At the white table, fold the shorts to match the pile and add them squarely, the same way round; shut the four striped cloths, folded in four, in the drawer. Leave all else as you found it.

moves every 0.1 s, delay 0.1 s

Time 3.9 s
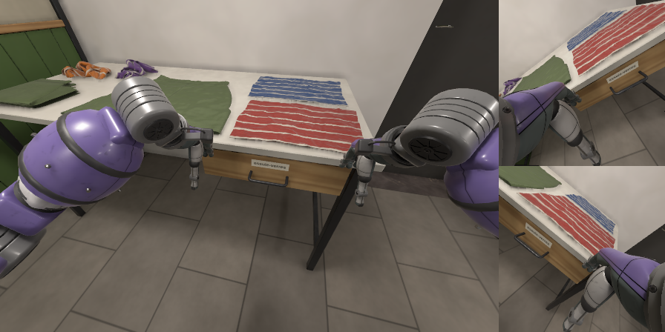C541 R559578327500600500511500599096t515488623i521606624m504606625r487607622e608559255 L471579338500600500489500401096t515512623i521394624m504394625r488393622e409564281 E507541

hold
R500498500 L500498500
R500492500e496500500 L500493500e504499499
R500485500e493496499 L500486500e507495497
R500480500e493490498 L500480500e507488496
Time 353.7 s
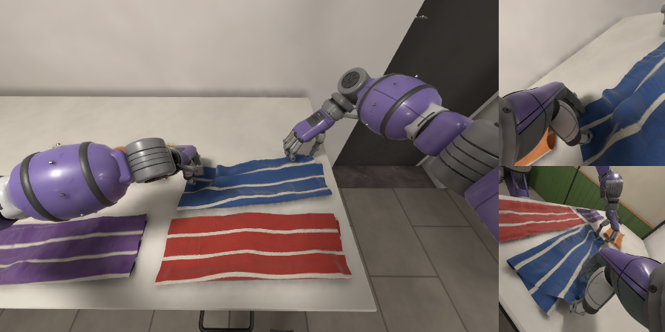C552 R541611348498600497405497468053t515513624i521581625m504581625r488582622e582551291 L460616332502600502500502400036t515479624i521428625m504428625r488427622e395558267 E500552

R500501500500499500500
Lm499500500
hold
R499500500 Lt500500501
R497501499 Lm500499500
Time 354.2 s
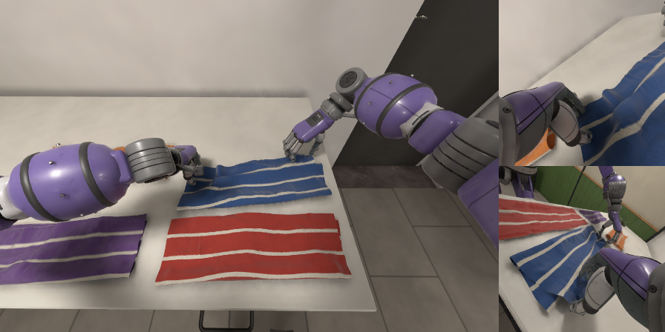C552 R541612348498600497406497466053t515513624i521581625m504581625r488582622e580551292 L460616332502600502500502400036t515479624i521428625m504428625r488427622e395559267 E500552

R495502499501502499500 Lt500499501
R493503498501503499500
R493505498
R496508499500501500500
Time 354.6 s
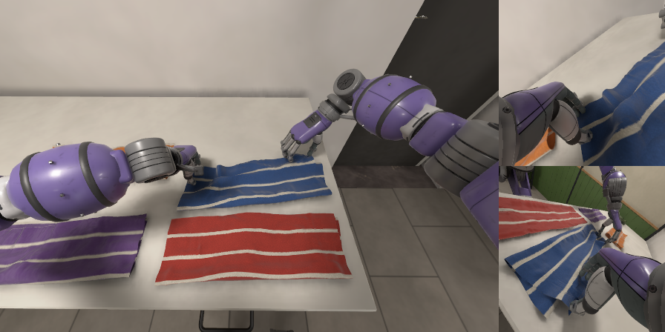C552 R539613347499600498405498468053t515513624i521581625m504581625r488582622e581552291 L460616332502600502500502400036t515479625i521427625m504427625r488427622e395558267 E500552

R498510500
R500509500 Lt500500499m500501500
R500506500
R500504500
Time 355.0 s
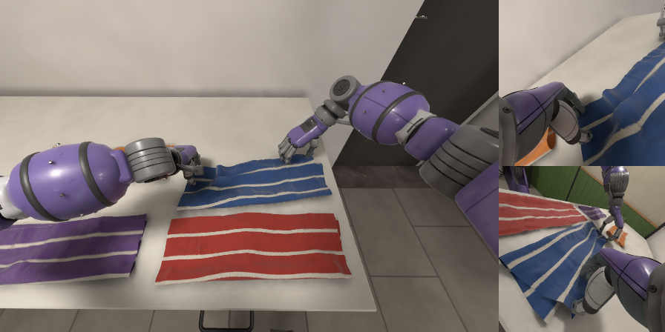C552 R538616347499600498405498469053t515513624i521581625m504581625r488582622e580554291 L460616332502600502500502400036t515478625i521427625m504427625r488427622e395558267 E500552

hold
hold
Rt500502500i500499500r500497500
Rt500504500i500497500m500497500 Lt499501500
Rt500505500i500498500m500499500r500495500 Lm501500500
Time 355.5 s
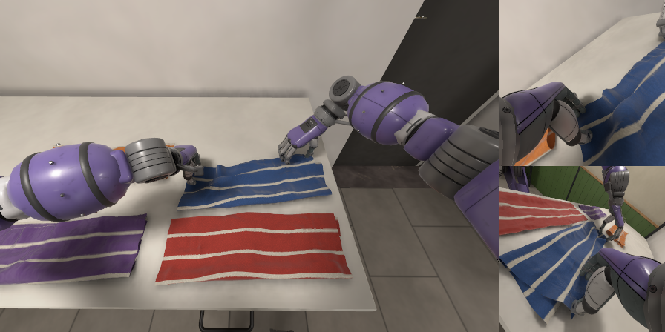C552 R538616347499600498405499469053t515513624i521581625m504581625r488581622e580554291 L460616332502600502500502400036t515479624i521427625m504428625r488427622e395559267 E500552

R499504499t500512499i500495500m500497500
R498504499499500501500t501518497i500492499m500496499r500497500
Rt501519497i500491499m500495499r500497500 Lt500500501
R499503499t501514498i500492499m500494500r500495500
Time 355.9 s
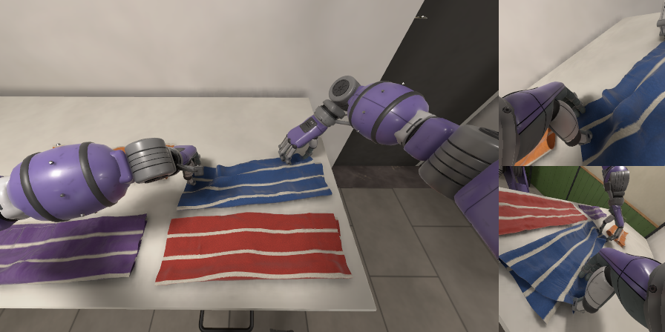C552 R538616347499600498405499469040t515522623i521575625m504578625r488576622e580554291 L460616332502600502500502400036t515479624i521427625m505428625r488427622e395559267 E500552

R499502499500500501500t500509499i499493499m500494500r500495500
Rt500506499i499493499m500494500r500494500
R500502500t500506499i500493499m500494500r500495500 Lm499500500
R500502500i500494499m500495500r500495500
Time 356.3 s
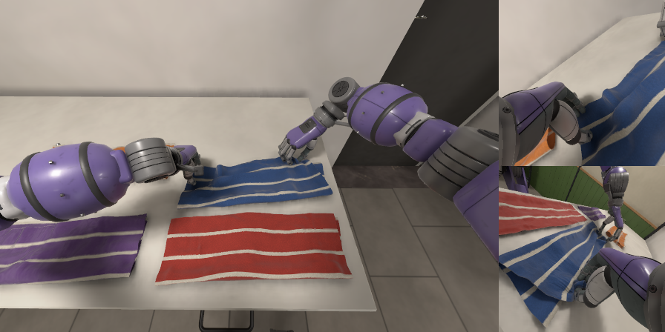C552 R537617347498600498405497469017t516537621i520566624m504571624r488570622e580554291 L460616332502600502500502400036t515479625i521427625m505428625r488427622e395559267 E500552

R499502499499500500500t500504499i500495499m500496500r500496500
Rt500504499i500496500m500496500r500496500
Rt500504499i500496500r500497500 Lt500500499
R500501500500500500500t500504499m500497500r500497500
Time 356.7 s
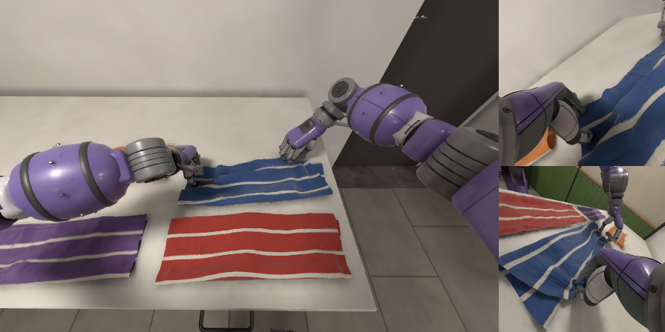C552 R537617347497600497405497469006t516541620i521560623m504565623r488564622e580555291 L460616332502600502500502400036t515479625i521427625m504428625r488427622e395558267 E500552

R499502500t501504499i500496499m500497500r500497500
Rt501504499i500496499m500497500r500497500
R499501500500500500500t501504499i500496499m500497500
Rt500505499i500496499r500498500
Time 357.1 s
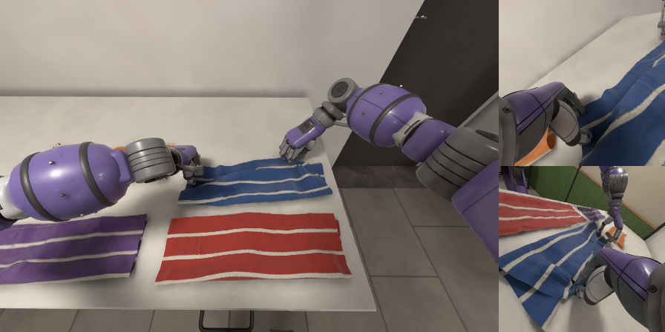C552 R536617346497600497405496469002t516543621i521559624m504561624r488560622e580555291 L460616332502600502500502400036t515479624i521427625m504428625r488427622e395559267 E500552

Ri500495499 Lm501500500
R500502499t500506498m500498500r500498500
Ri500494499m500497500 Lt500500501
Rt501507498
R500502500i499494498r500499500
R500502500499500500500i499494498m500497499r500498500
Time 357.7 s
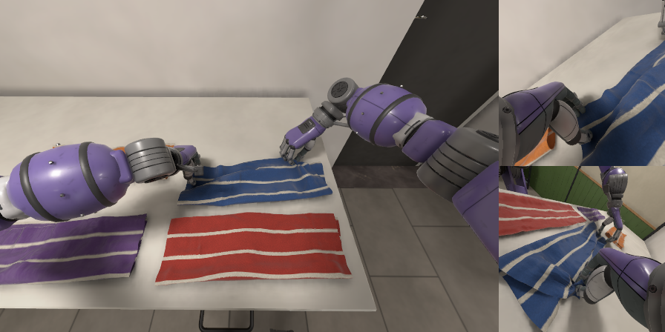C552 R536617346497600498405496469001t516543621i521558624m504559624r488557622e580555291 L460616332502600502500502400036t515479625i521427625m505428625r488427622e395559267 E500552

Rt500508497i499493498m500496499
R500502500500500500500 Lm499500500
hold
Rt501509497i500492497r500499500
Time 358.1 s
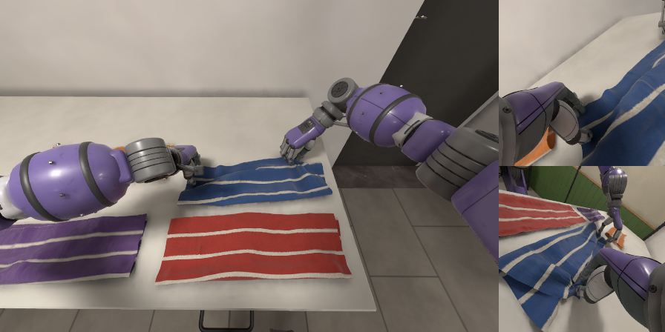C552 R536616346496600497405496469000t516543622i520558625m504558624r488555622e580555291 L460616332502600502500502400036t515479625i521427625m504428625r488427622e395558267 E500552

Lt500501499
R500499500500501500500
R500495499500502500500m501497499
R499490497500502499500
R499486496500503499500
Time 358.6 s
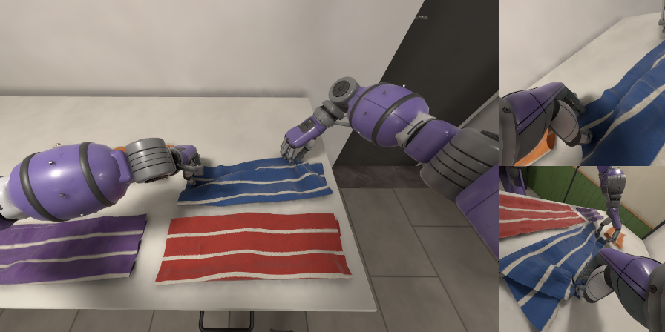C552 R536615346496600497404496471000t516543622i521558625m504557624r488555622e581555290 L460616332502600502500502400037t515479624i521427625m504428625r488427622e395558266 E500552

R499486493500504499500r500499500e517492494 Lm501500500
R499487490500503499500
R499488489500503499500 Lt500499501
R499488490500503500500 Lt500498500i500502500m500501500r500504500
